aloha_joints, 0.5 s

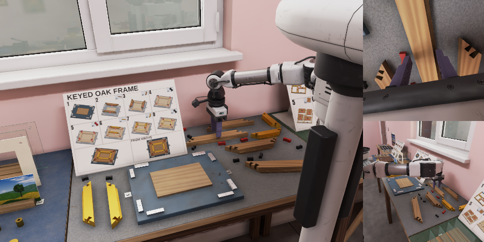R joints 37 95 -102 86 -84 79 -41, 811 54 42, 0 0 -100, 100 -2 0, 47. Torso joints 626. Base. Camera -177 466 613, 87 -23 -44, -28 -96 -5
[0.638, 1.663, -1.777, 1.503, -1.467, 1.372, -0.707, 0.43, 0.626, 0.000, 0.000, 0.000]

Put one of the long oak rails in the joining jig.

[0.630, 1.640, -1.799, 1.493, -1.487, 1.353, -0.710, 0.07, 0.626, 0.000, 0.000, 0.000]
